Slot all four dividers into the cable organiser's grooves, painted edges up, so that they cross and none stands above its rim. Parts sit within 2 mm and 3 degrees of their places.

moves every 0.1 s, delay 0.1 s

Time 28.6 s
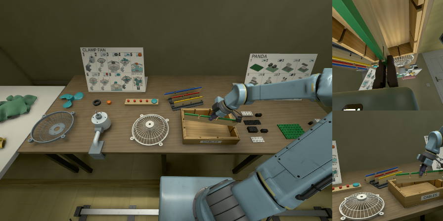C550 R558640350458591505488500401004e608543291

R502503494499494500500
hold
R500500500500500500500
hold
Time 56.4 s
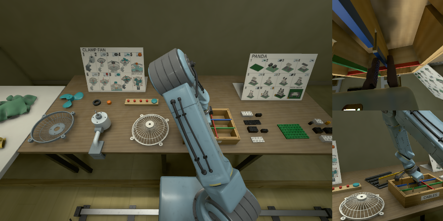C550 R562658362543590500501500600019e505550322

hold
R500499502
R500496503
R500486502
R499475501
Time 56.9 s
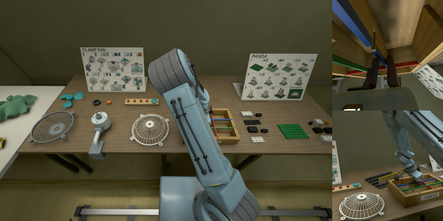C550 R562657363543590500501500600019e505550321

R497469504500499500500
R494470511500498500500
R488479521501496500500
R483489531502494500500
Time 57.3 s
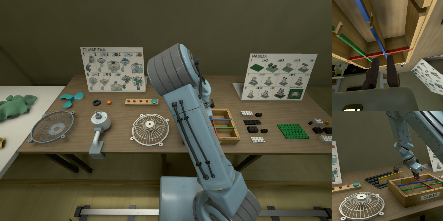C550 R560645365543590500500500600019e505544315

R478496541502492501500
R475499547503491501500
R473501549504491501500
R472502548503490501500
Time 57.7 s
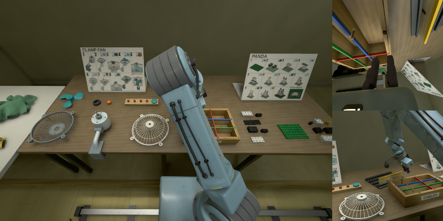C550 R551642382541591508489497599019e503547317

R476504543503491501500
R480505537503493501500
R486505525502495501500
R492504515501497501500
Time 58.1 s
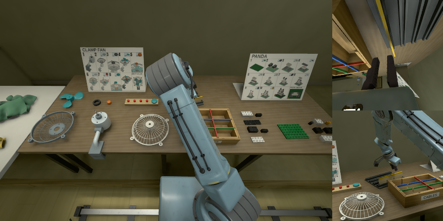C550 R541643401539591517476492597019e502555325

R496502507
hold
R500500500
hold
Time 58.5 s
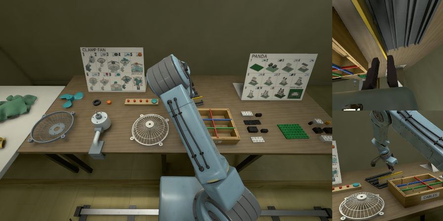C550 R538645405538591518474492596019e502557327

hold
hold
R500501500
R500502499
R499506498
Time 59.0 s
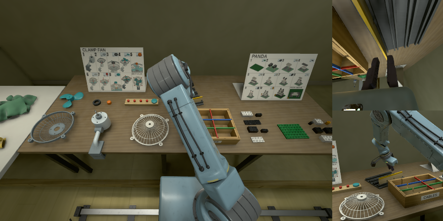C550 R539645405538591518474491596019e502557327

R499510497
R499516498
R500520499
R500520499
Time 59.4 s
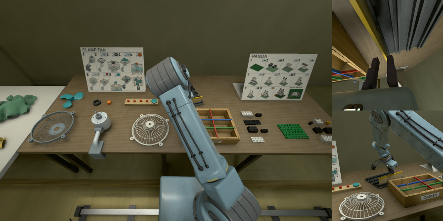C550 R538650404538591518474491596019e501559328

R501518497
R502512495
R502508493
R501503495
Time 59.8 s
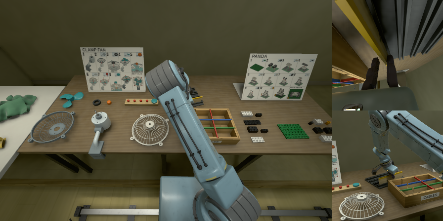C550 R539657402538591518474491596019e501562330

hold
hold
R500500500500500500481
hold
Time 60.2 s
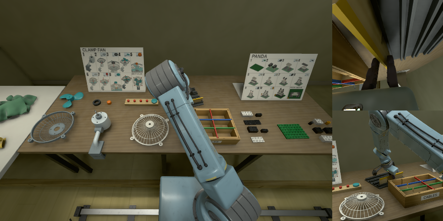C550 R539657402538591518474491596019e500562329

hold
hold
hold
hold
